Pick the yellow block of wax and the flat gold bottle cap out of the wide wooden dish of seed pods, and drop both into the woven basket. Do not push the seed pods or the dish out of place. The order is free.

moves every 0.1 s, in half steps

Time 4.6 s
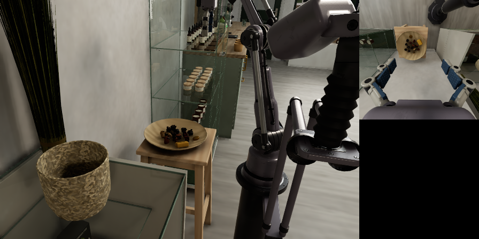C526 R527540534500600500475500403106

R500500500500500500469
R496512502500502500500
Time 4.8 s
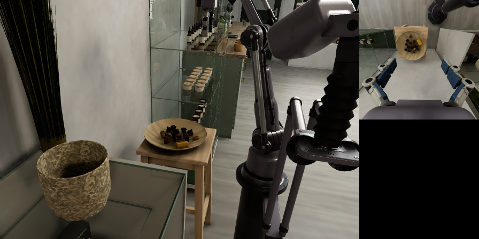C526 R527540534500600500475500403099

R492528505498506500500
R485548509496510498500
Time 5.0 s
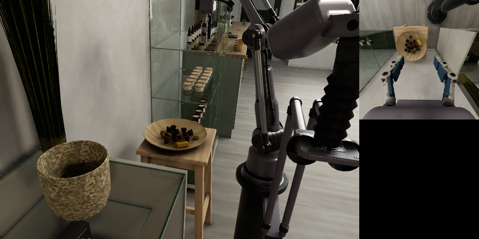C526 R526544535500600499472499404075

R481568513496514498500
R477582514494518498500
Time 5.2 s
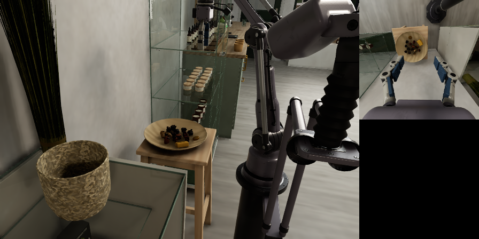C526 R524553536501600497467498406075

R473590514492522497500
R471594516492524495500
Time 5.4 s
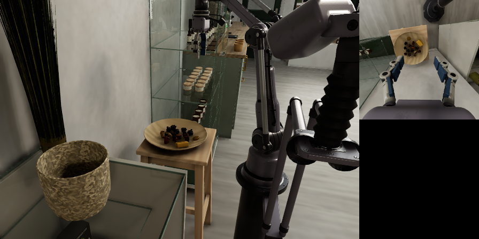C526 R520563538502600494459496409075

R473596518492526495500
R473596518492528495500
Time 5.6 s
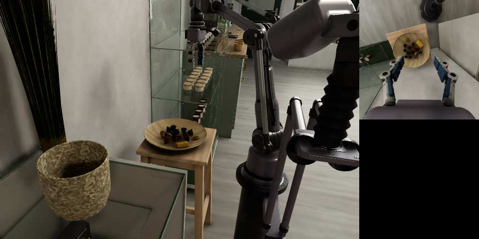C526 R518574540503600491449494414075

R473596516492530493500
R473596516492530493500
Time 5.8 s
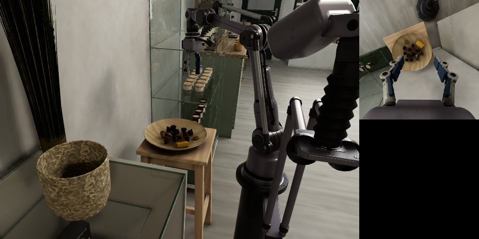C526 R514585541505599488439493421075

R473596516493530491500
R475596514493530491500
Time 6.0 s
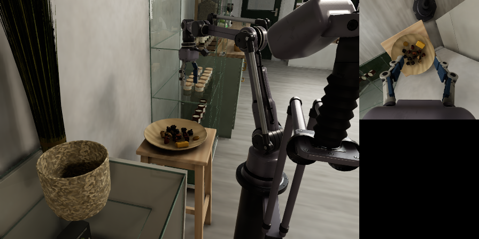C526 R511595543507599484430493428075

R477598512493530491500
R477598510493530491500
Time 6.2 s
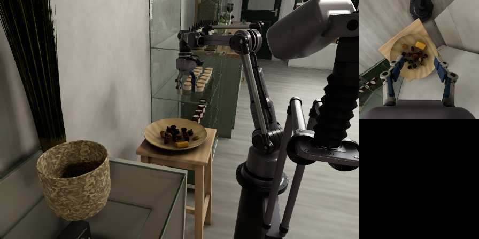C526 R509606544508598481422494437075

R477600508493530491500
R479600506493528491500
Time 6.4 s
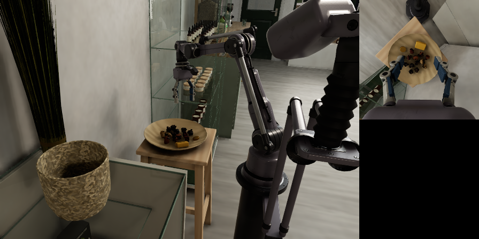C526 R507618545509597477416495447075

R483600507493526489500
R486598503495524490500
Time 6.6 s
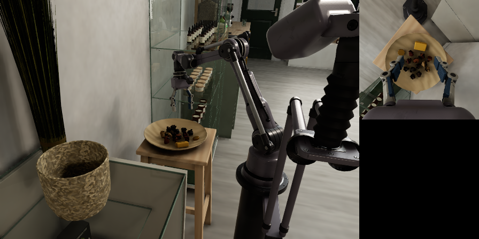C526 R505629545510596473411497455075

R488596499495522492500
R490588497496518494500
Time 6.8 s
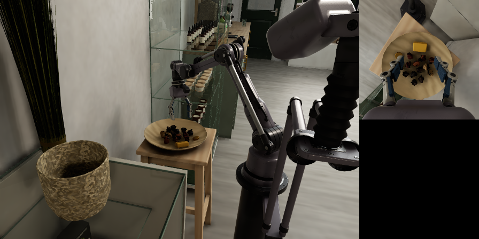C526 R504639545511595471407499463075

R494578496496514494500
R498564494498510496500
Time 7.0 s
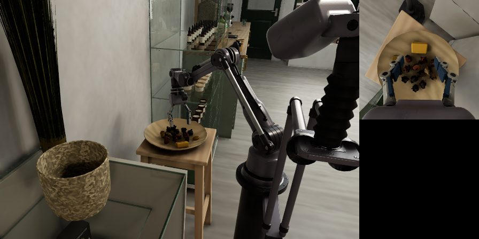C526 R503648544512594469405501467075

R500554494500506498500
R500544494
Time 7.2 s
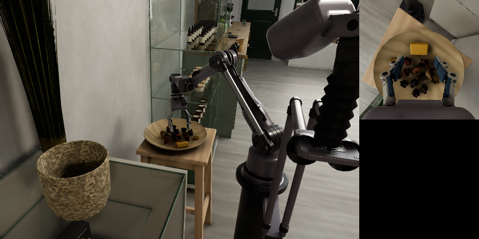C526 R504653543512594469405502469075

R500532494
R500520496
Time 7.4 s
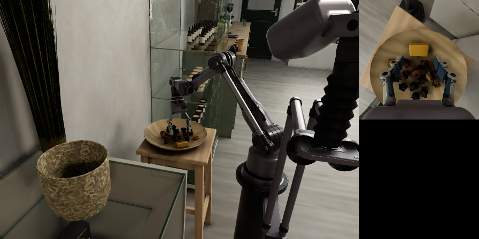C526 R504656543512594469405502469075

R500508498
R500502500
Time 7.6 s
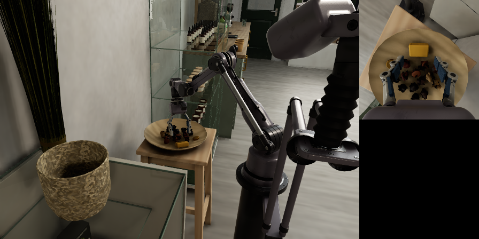C526 R504657543512594469405502469075

hold
hold
R505514490
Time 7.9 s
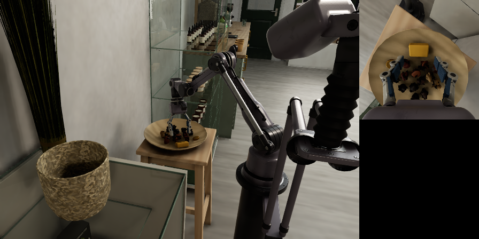C526 R504657542512594469405502469075

R509528483498502500500
R507536483
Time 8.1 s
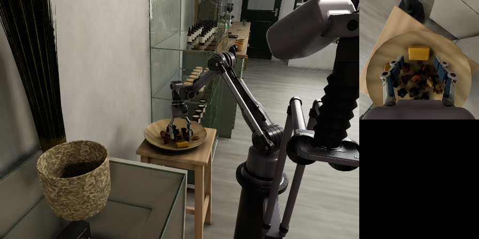C526 R505661540511594469405501470075

R507536485
R505530486
